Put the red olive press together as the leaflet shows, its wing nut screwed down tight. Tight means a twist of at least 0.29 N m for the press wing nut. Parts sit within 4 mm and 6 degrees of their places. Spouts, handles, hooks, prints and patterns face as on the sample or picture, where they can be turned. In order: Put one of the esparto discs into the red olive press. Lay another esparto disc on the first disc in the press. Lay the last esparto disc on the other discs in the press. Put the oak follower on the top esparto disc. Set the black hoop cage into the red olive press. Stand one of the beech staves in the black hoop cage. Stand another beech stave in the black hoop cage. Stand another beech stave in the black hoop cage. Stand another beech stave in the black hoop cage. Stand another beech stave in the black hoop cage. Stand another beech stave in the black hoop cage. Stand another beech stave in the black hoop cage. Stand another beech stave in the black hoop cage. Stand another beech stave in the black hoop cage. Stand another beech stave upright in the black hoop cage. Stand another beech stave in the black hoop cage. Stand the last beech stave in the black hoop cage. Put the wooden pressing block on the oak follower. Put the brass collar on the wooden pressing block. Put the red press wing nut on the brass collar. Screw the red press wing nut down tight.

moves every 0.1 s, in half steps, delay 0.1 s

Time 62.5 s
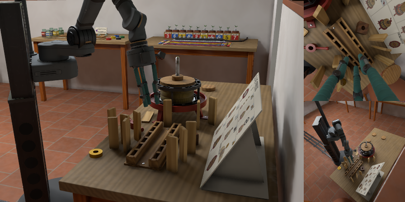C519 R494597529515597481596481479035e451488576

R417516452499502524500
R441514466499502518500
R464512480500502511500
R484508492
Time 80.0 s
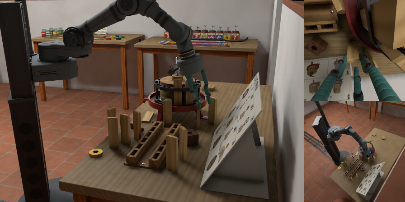C519 R550610564530595495467515593042e479510583

hold
R501478502
R504452505
R511428517501498502500
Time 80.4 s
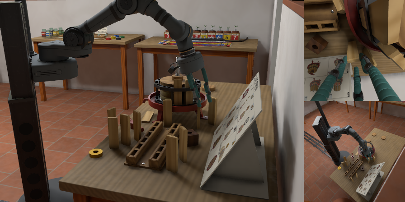C519 R550607564530595495467515593042e478509583

R519410529501496502500
R524404542500496500500
R526408552500496500500
R527410560500496500500
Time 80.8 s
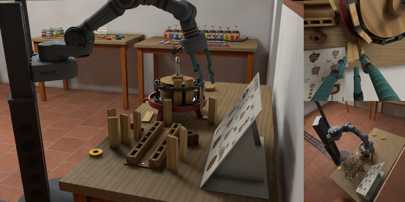C519 R555587571530595496464515592042e477504588

R521416567500494500500
R512426577500494500500
R502438584500494500500
R491460584500494500500
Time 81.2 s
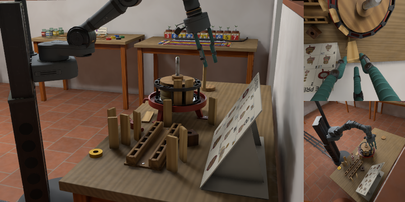C519 R558569587530595497461515591042e478502597

R484480576500494500500
R484496554
R488502533501498502500
R494504518
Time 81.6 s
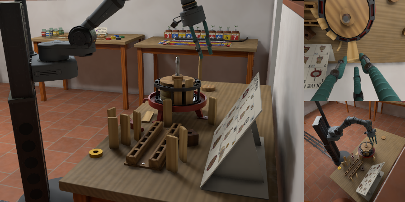C519 R555565601530595497458516589042e474496606

hold
hold
hold
R499512498501500497500
R498524496
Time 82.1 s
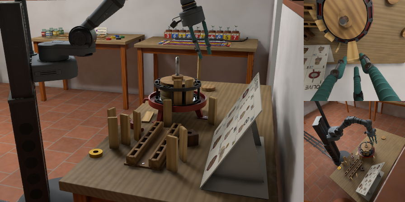C519 R555566603529596498457515589042e474495607

R498534496
R500542500500498500500
R500562500
R500576500
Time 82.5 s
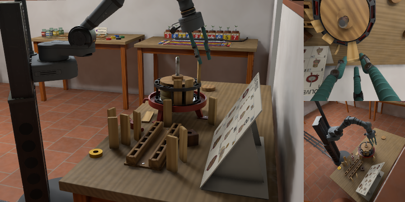C519 R555573602531595499457515589042e473495606

R500568500e511516491
R500550500
R499536498
R500528500
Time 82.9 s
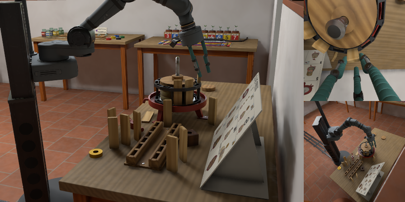C519 R555587602531595499457515589042e476498605

R500516500
R500504500
hold
hold
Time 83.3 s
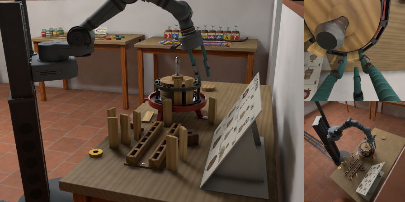C519 R555591602531595499456515589042e477499605

R500502500500500500511
hold
hold
hold
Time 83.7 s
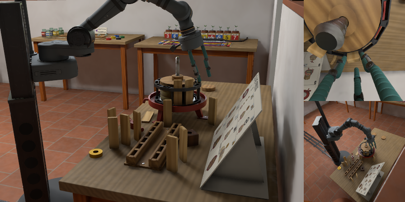C519 R555591602531595499456515589052e477499605

R498488501
R494466500
R486450482500506500500
R473446451501512497500
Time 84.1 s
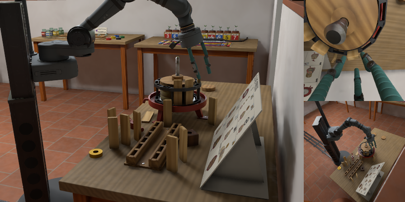C519 R554587602531595499457515589053e475497605

R464462418501520497500
R459486396503526497500
R460504389503528497483
R460512387503528497500
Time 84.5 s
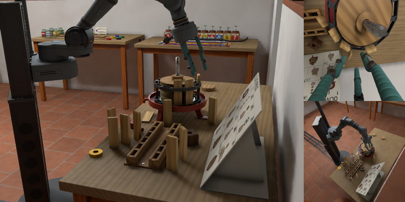C519 R546580583533594495473515595053e467491597

R462516386502528495500
R461520384502528495500
R460520387502528495500
R462520386501528493500
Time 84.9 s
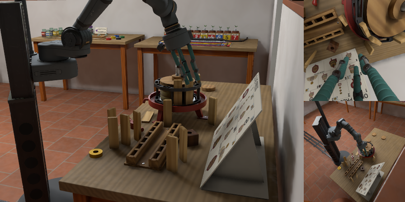C519 R537584558535593489494514599036e461489585

R462520386501528493500
R460522387503526492500
R462522388503526492500
R462522386503528492500
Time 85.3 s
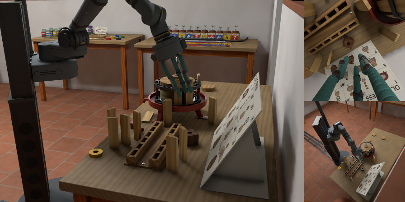C519 R528589533537591484516511598036e457491572

R462522386503528492500
R462522386502526490500
R462524386502526490500
R463524390504526490500
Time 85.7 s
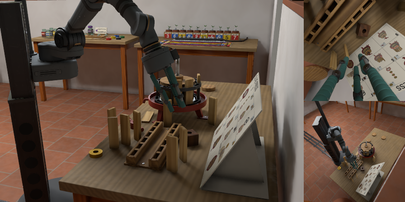C519 R520594507539590479536506593036e453496558

R468526396502524490500
R473528407502522490500
R479526429501516493500
R486520452500510496500
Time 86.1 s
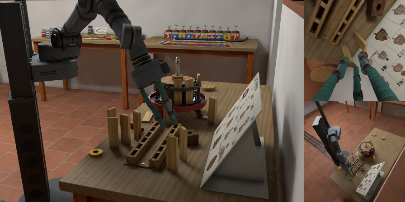C519 R513600485541588474553501585036e449505545

R496512476499506498500
hold
hold
R500500500499500498500
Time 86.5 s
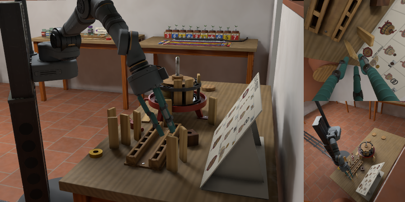C519 R512602481541587473556500583036e448509541

R500500500
hold
hold
R504518498
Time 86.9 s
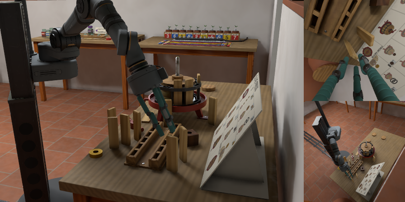C519 R512602481541587473556500583036e448509541

R508536494
R510538494501500502500
R507530497
R504516498
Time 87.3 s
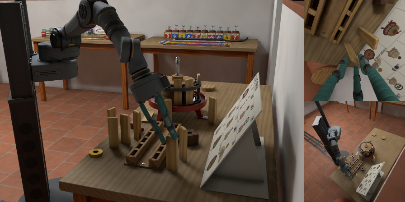C519 R513609480540587473555500583036e450514539

hold
hold
R500500500500502500473
hold
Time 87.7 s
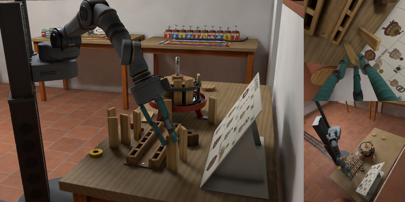C519 R514610480541587473556500583036e451516539

hold
hold
hold
hold
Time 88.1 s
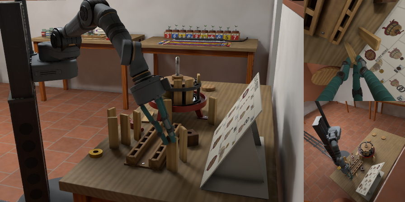C519 R514610480540587473556500583020e451516539

hold
hold
hold
hold
R500474506500496500500
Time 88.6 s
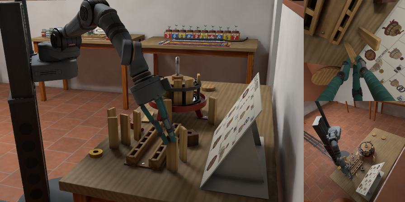C519 R514610480540587473556500583019e451516539

R501448517501492502500
R499434550500482506500
R504432583502470510500
R510440604503460512500
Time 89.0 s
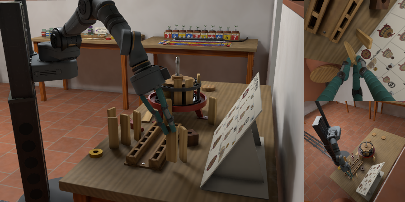C519 R514601485541588475550501587019e449508542

R518450612503454512500
R530456615504454509500
R538460614504454509500
R547464613505454507500
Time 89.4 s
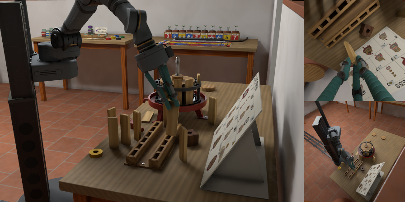C519 R518589508540591489520503598019e448497553

R553466612504454505500
R554466610504454505500
R554466610505454502500
R554466610506454500500
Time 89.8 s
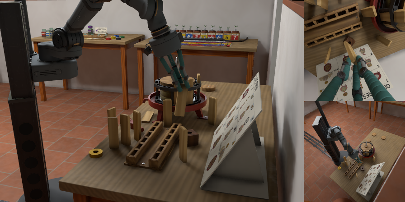C519 R528581532536593505486500599019e454496561

R553466608506454498500
R553466608505454496500
R551466609506454493500
R548468610508454492500
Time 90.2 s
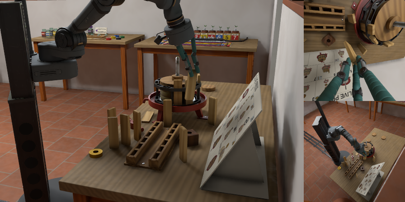C519 R540573556532592521452497588019e464500568

R541470609507454491500
R526478600506458489500
R511486584507464491500
R498494559506474493500
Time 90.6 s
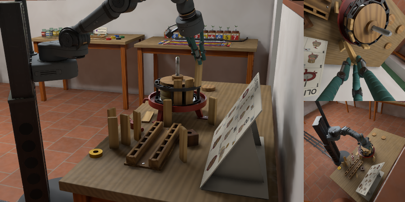C519 R549567580528589536425498566019e473507575

R492502538505484496500e491494504
R492502516e490496498
hold
R500500500500500500500
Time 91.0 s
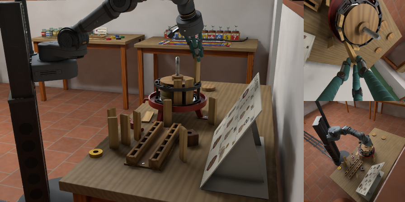C519 R548566589526587542416499555019e472506577

hold
R500502500
R499510498
R501522497499498498500
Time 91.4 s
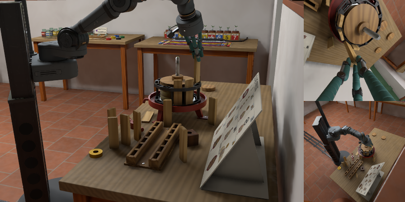C519 R548566590526587542416499555019e472506577

R502532499
R500542500
R500562500
R502576499
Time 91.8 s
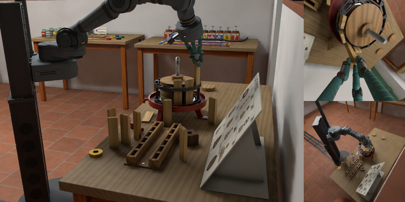C519 R548573589526587542416500554019e472507576

R502570499
R500552500
R500536500
R500528500
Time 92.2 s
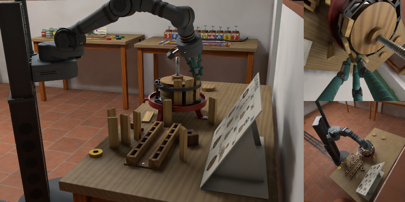C519 R548588589527587542416500554019e473510575

R500516500
R499504498
hold
hold
